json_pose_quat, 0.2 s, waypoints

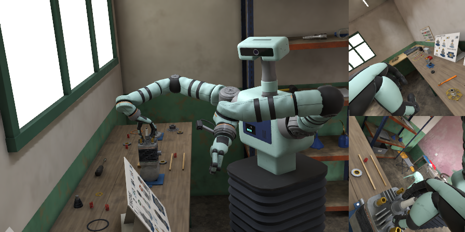R 380 -478 244, 1 0 -100, -99 16 -1, 36, tips 13 15 104, 20 63 105, 6 64 105. L 550 403 413, 41 11 -91, -44 -85 -30, 13, tips 14 -21 91, 14 -57 91, 6 -36 62. Base. Camera 1076 1280 886, -42 -86 -28, -89 45 -7
{"right": {"position": [0.380, -0.478, 0.244], "rotation": [0.004, -0.647, 0.762, -0.001], "gripper": 0.036, "thumb": [0.013, 0.015, 0.104], "index": [0.020, 0.063, 0.105], "middle": [0.006, 0.064, 0.105]}, "left": {"position": [0.550, 0.403, 0.413], "rotation": [0.107, -0.943, 0.252, -0.186], "gripper": 0.013, "thumb": [0.014, -0.021, 0.091], "index": [0.014, -0.057, 0.091], "middle": [0.006, -0.036, 0.062]}, "base": [0.000, 0.000, 0.000]}

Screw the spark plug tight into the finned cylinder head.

{"right": {"position": [0.380, -0.477, 0.245], "rotation": [-0.003, -0.807, 0.590, 0.000], "gripper": 0.037, "thumb": [0.013, 0.014, 0.104], "index": [0.020, 0.064, 0.105]}, "left": {"rotation": [0.108, -0.943, 0.253, -0.186], "thumb": [0.014, -0.022, 0.091], "index": [0.014, -0.058, 0.092]}}
